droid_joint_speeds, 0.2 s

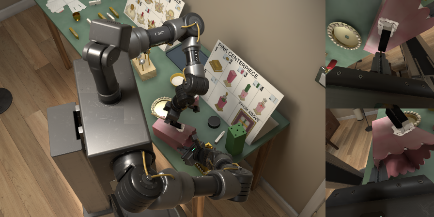R joints 57 -1 -129 71 -9 23 -139, 281 123 46, -48 67 -56, 82 58 0, 2. L joints 73 27 -120 121 -71 -10 -26, 253 234 134, -37 13 -92, -48 -87 7, 3. Torso joints 926. Base. Camera 91 -679 1565, 9 56 -82, 97 -24 -6

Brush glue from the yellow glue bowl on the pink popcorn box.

[0.01, 0.02, 0.00, 0.01, 0.00, 0.01, 0.00, 1.00, 0.15, -0.30, 0.06, -0.25, 0.01, 0.30, 0.05, 1.00, -0.003, 0.000, 0.000, 0.00]
